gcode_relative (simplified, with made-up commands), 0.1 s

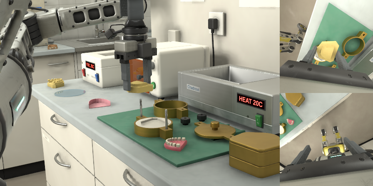R 278 29 1249, 0 0 -100, 0 -100 0, 110. L 338 522 1034, -1 0 -100, 82 57 0, 62. Base. Camera 212 -593 1271, 11 97 -23, 99 -13 -4

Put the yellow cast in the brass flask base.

T2 G91 G1 X7.3 Y-17.3 Z-4.8 A-0.5 B0.1 C-3.3 S53.0
